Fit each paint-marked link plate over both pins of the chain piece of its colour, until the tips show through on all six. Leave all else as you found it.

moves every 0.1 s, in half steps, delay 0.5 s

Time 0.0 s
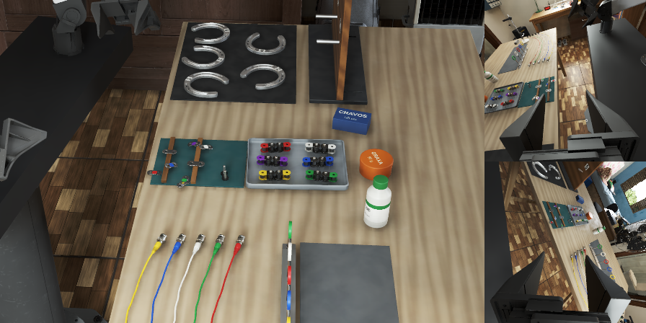C537 R412699530576555536565444448075 L436696619500547412401512506075

hold
L505504495505504495500
L514508485512512488500
L524512477519518480500
L530514472522522478500
L529516470524522477500
L529516470524522477500
L529516470524524477500
L529514470524524477500
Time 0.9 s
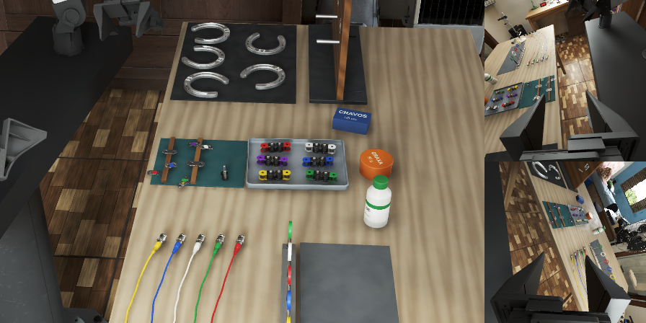C537 R412699530576555536565444448075 L438697617498552414402516512075

L529514470526524475500
L529516470526524475500
L531516468524524475500
L530516466524524475500
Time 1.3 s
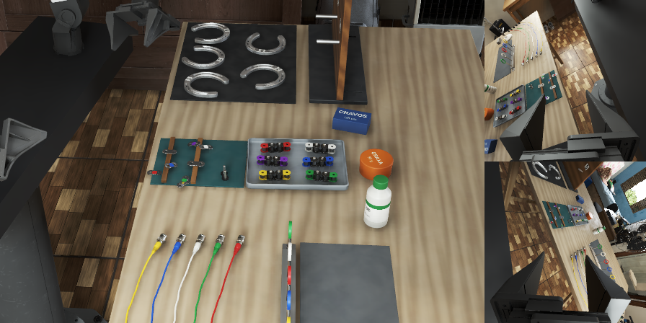C537 R413699530576555536565444448075 L444700612495565424409528530075

L529514466524524475500
L529514468524524475500
L529516468524524475500
L529516468524524475500
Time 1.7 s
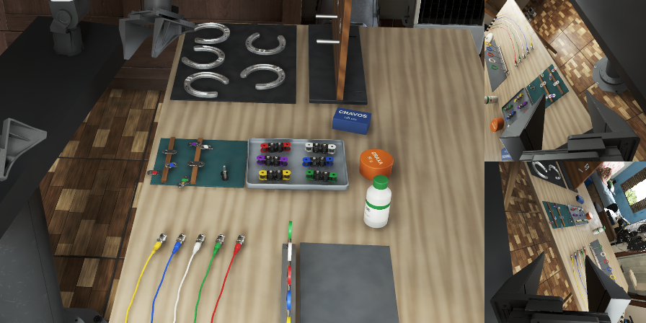C537 R412699530576555536565444448075 L449703606495578437420534549075

L529516468524524475500
L529516468524524475500
L529516466526524477500
L529516466526524477500
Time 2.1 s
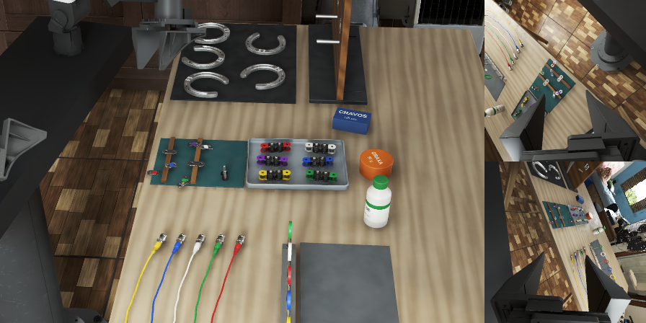C537 R412699530576555536565444448075 L455705600500587451435537567075

L529516466524524475500
L527516469524524475500
L527516469524524477500
L527516467524524477500
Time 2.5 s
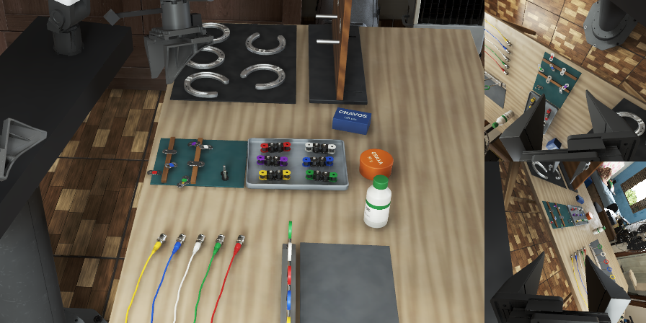C537 R412699530576555536565444448075 L461709594508594466453534581075

L524518465524524477500
L524516465526524475500
L525516467524524477500
L523514469523522480500
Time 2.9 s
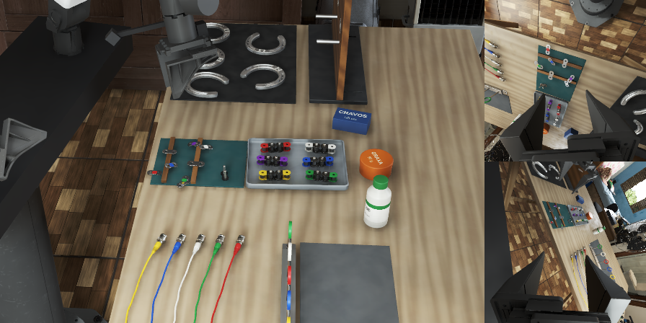C537 R413699530576555535565444448075 L466711587519596479472525593075

L518514476519518482500
L513510483514512487500
L506508491509508492500
L507506493
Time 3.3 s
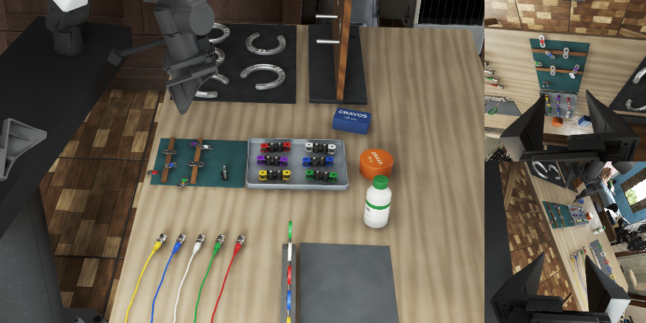C537 R412699530576555536565444448075 L472714581533594491490512599075

L503504495504504497500
hold
hold
hold
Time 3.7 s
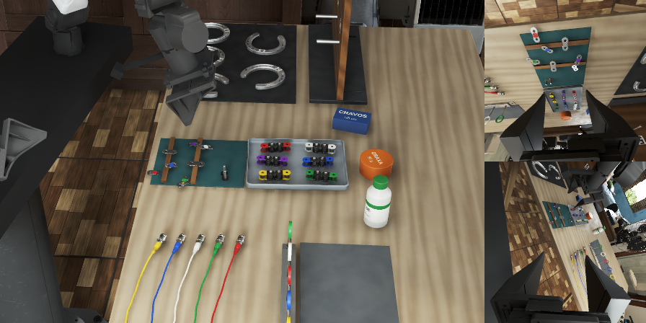C537 R412699530576555536565444448075 L475717577541591498501502600075

hold
L488512490499500494460
L470526479498500490460
L446546471497500484460
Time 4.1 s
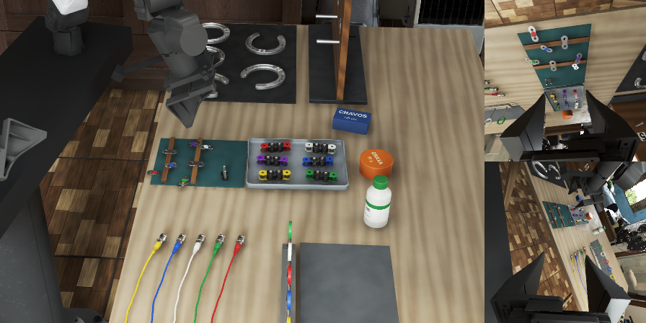C537 R412699530576555536565444448075 L475717576543590499503500600075

L433556467494498481482
L433560467494498479500
L442558470494498479500
L457552475495500483500
L467550484498500488500
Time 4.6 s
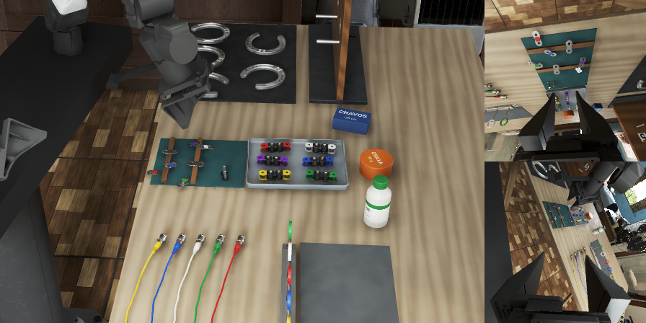C537 R412699530576555536565444448075 L471721573546589498503501600027

L478544492
L488534500
L494524501
L498516500
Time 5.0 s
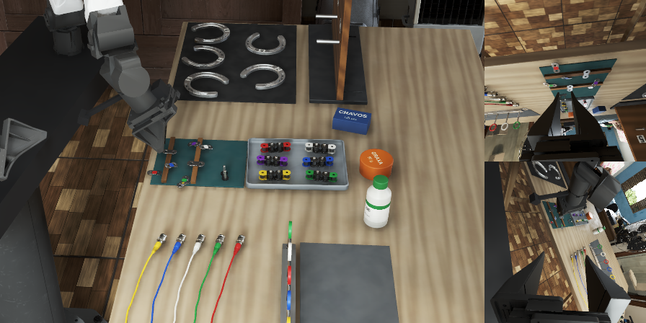C537 R413699530576555535565444448075 L459732567558581495502504600021

L498510500500500498500
hold
hold
hold
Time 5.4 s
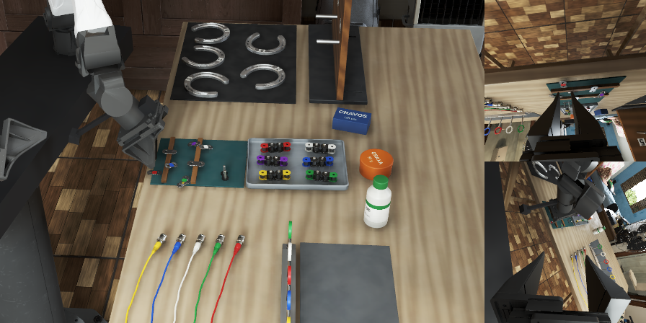C537 R412699530576555536565444448075 L455739565560579495503505600021

hold
L498506498498498502500
L498510498496498503500
L495512497
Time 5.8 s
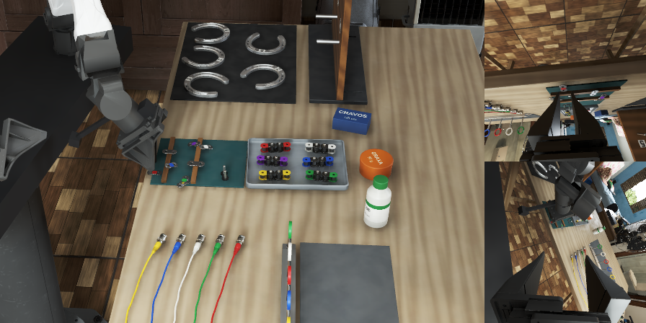C537 R412699530576555536565444448075 L455740565561579494503505600021

L496514499
L500516502
L500516502
L498512498
L500508500
hold
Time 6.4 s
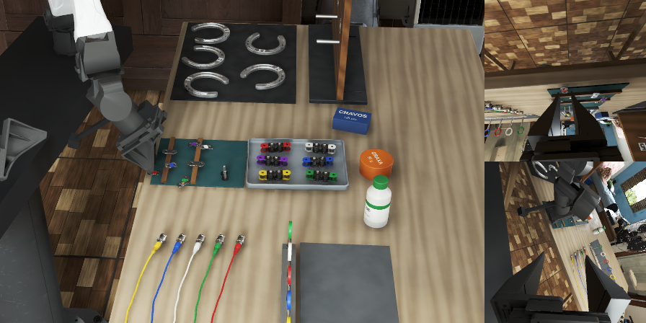C537 R412699530576555536565444448075 L455742565560580493503506600021

L500506502500498502490
hold
hold
L498504498500500500496
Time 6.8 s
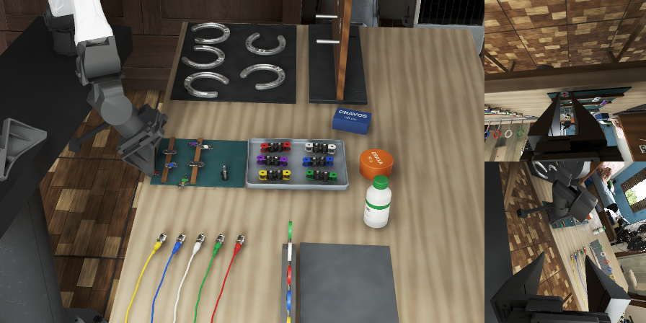C537 R412699530576555536565444448075 L455743564560580493503506600021

hold
hold
hold
L500506500
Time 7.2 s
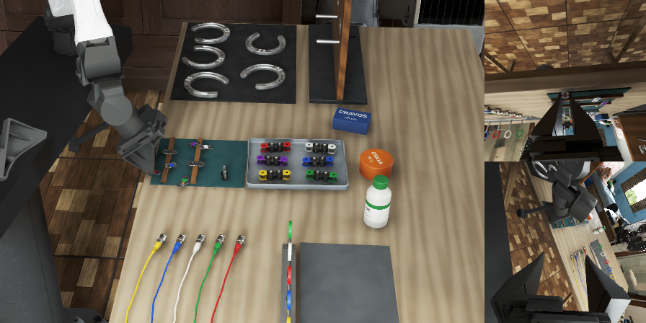C537 R412699530576555536565444448075 L455743565560580494502506600013

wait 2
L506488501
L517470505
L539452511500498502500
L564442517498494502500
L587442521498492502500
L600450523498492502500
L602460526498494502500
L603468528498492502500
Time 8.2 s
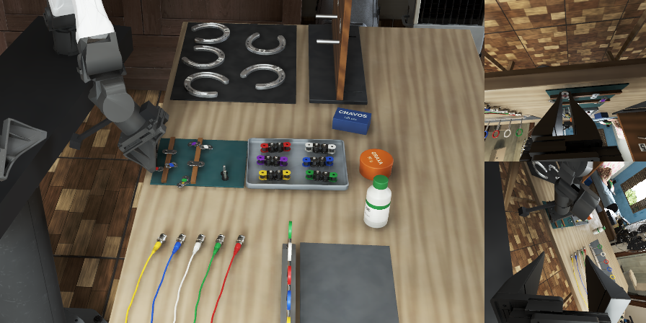C537 R412699530576555535565444448075 L457741566560580495502505600013

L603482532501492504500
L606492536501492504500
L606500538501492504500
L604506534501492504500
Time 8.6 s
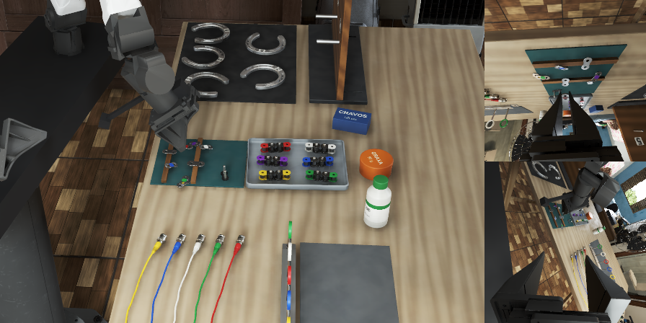C537 R412699530576555536565444448075 L474731570558581497497506600013

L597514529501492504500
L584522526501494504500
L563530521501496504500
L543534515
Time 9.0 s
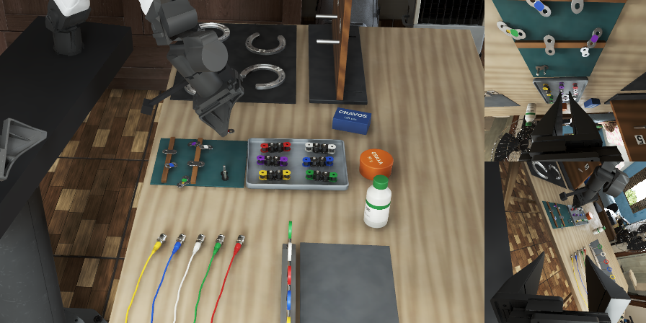C537 R412699530576555536565444448075 L494727576558582499491507599013

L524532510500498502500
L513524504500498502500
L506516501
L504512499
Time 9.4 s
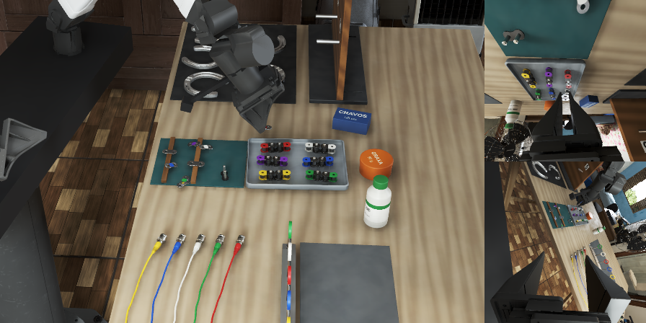C537 R412699530576555536565444448075 L512729582556583502487507599013

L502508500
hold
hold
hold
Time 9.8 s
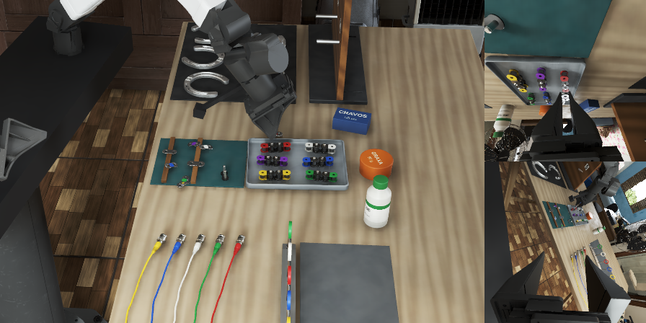C537 R412699530576555536565444448075 L517735583555583503485506599013

hold
L486496502
L470486503
L443486508
L419492504
L409504500
L416512499
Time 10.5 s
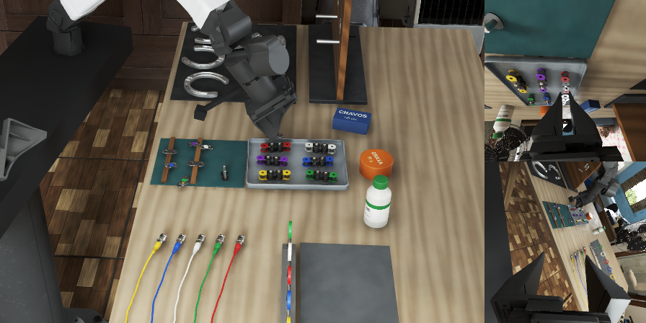C537 R412699530576555536565444448075 L517735583555583503485506599013

L437520501
L456524504500500500500
L474522503
L486516501
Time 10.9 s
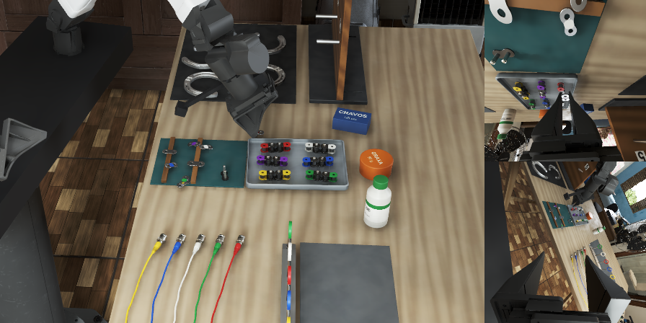C537 R412699530576555536565444448075 L504734584554584503485505599013

L494508499
L498504498
hold
L498500498
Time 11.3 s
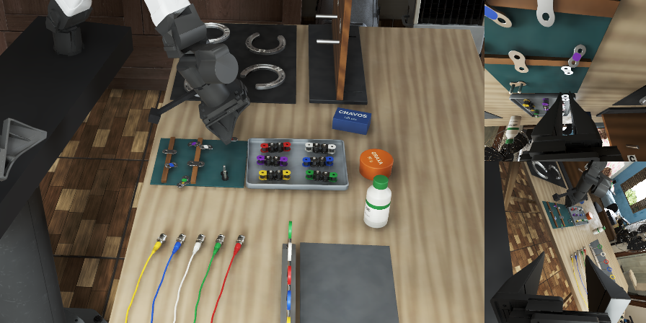C537 R413699530576555535565444448075 L492739584554584503486506599013

hold
hold
hold
L500506500
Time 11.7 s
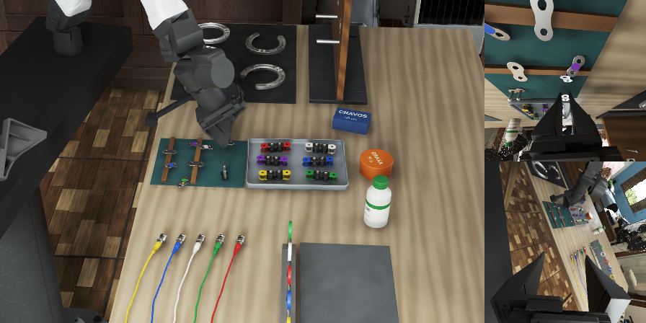C537 R412699530576555536565444448075 L491741585554584503486506599013

L500512500
L498512498
L498512498
hold
L498508502500498502510
L498506502500498502505
L496506499
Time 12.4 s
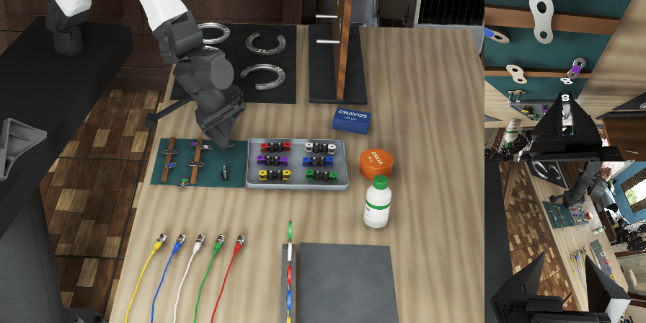C537 R412699530576555536565444448075 L491742585554584503486506599013

hold
hold
hold
L500494500503502493500
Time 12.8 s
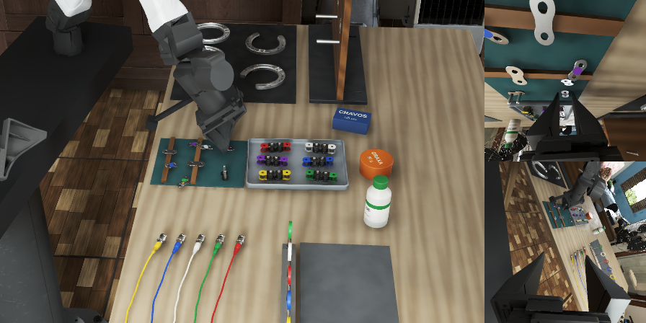C537 R412699530576555536565444448075 L491743585554584503485507599020

L502482500504504489503
L502480500504506487500
L502482498502504489500
L502488498503504491500
L502492498501502494500
L502494498
hold
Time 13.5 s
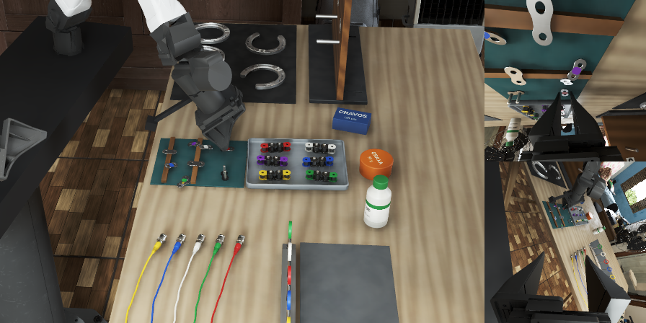C537 R412699530576555536565444448075 L491742584557582503486505599018

hold
hold
hold
L502504498499500496500
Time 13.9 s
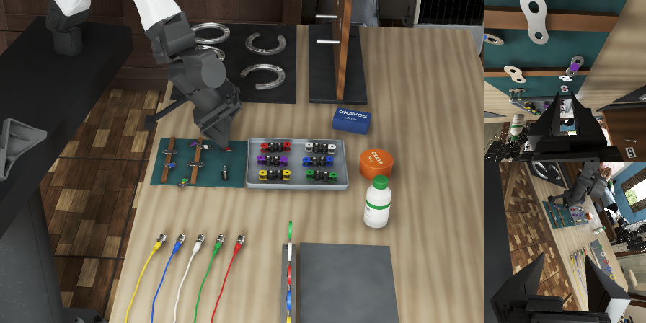C537 R412699530576555536565444448075 L491740584561579503489504599021

L502512500
L500514500
L498516498
L496518503500500500500
L493520507500500502500
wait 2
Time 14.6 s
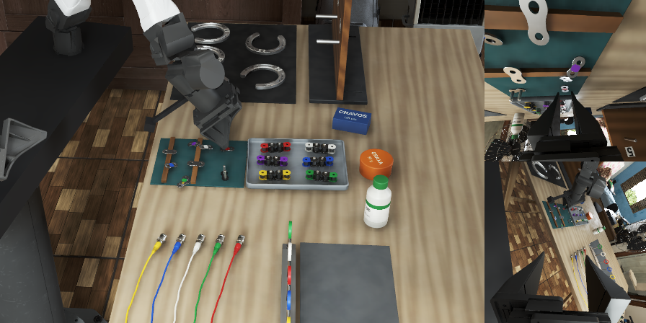C537 R412699530576555536565444448075 L492741584562578503489505599021

hold
hold
hold
L492514503
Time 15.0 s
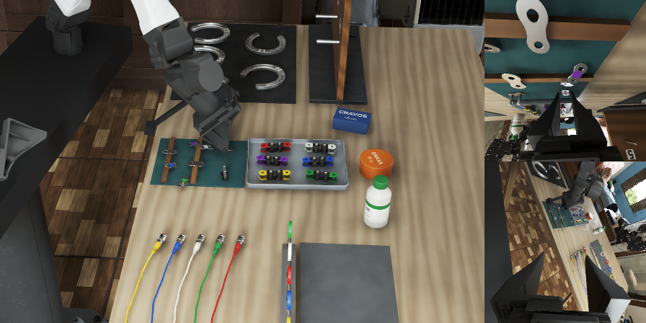C537 R412699530576555536565444448075 L492743585563578502489506599021

L492516503500500502490
hold
L492514501499502504496
hold
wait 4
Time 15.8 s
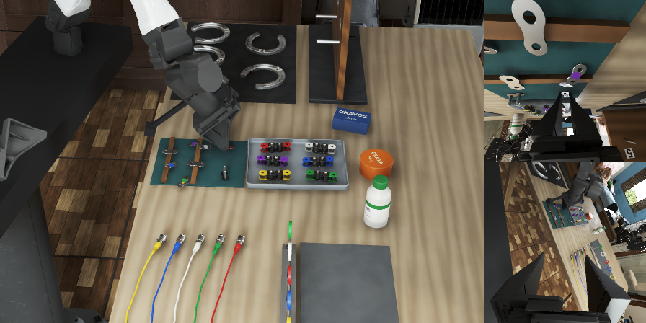C537 R412699530576555536565444448075 L492743585564577503488506599013

L499498504
L513480504501506506500
L540460499503512504500
L572446491502518502500
L591448486502520500500
L592466490504520499500
L574490495504516501500
L557508500505512503500
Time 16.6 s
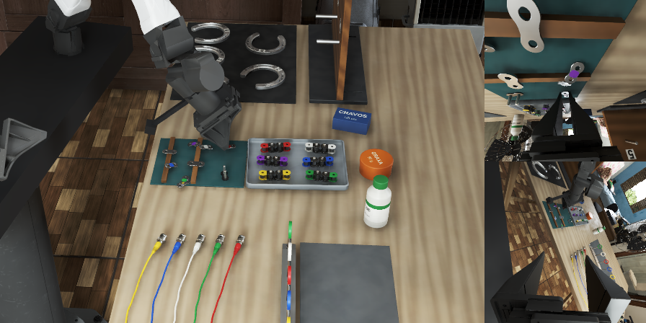C537 R412699530576555536565444448075 L493742586562578503490505599013

L535518502503508504500
L521518502
L511514502
L508510499500502500500
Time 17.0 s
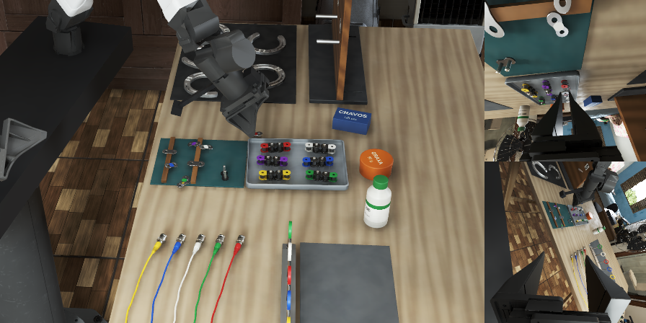C537 R412699530576555536565444448075 L508733583562578496502503600013

hold
hold
hold
hold
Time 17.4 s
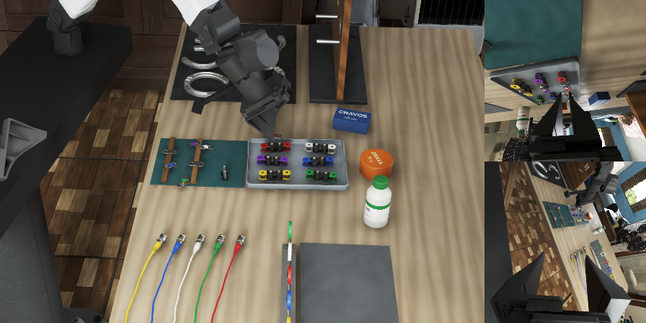C537 R412699530576555536565444448075 L516735584561579494509501600013

hold
L500506500
L498508498
L498514502
L499516504
L498516502
L498516498
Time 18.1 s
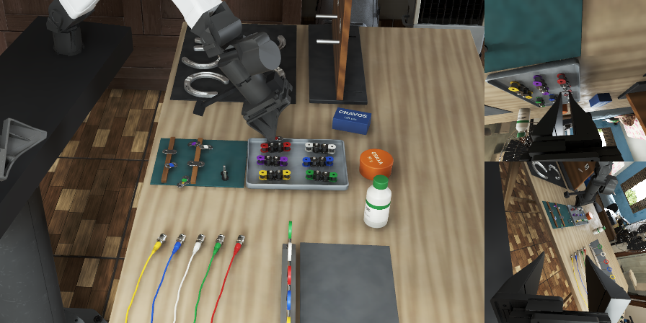C537 R412699530576555536565444448075 L516736583561579494509501600013

L500516502
L498516502
L498516500
L498516500
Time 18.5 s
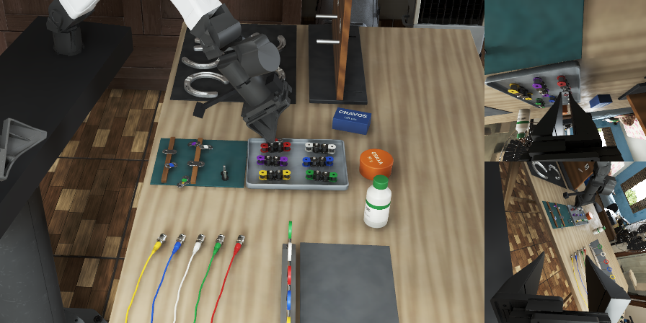C537 R412699530576555536565444448075 L516737583561579493509501600013

hold
hold
hold
hold
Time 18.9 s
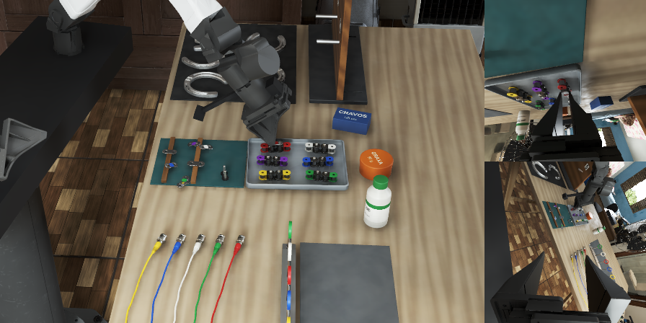C537 R412699530576555536565444448075 L516739583561579493509501600013

hold
L496514503500500502510
L496514503500500502508
hold
L494514503
L498504500
L503488495498498500500
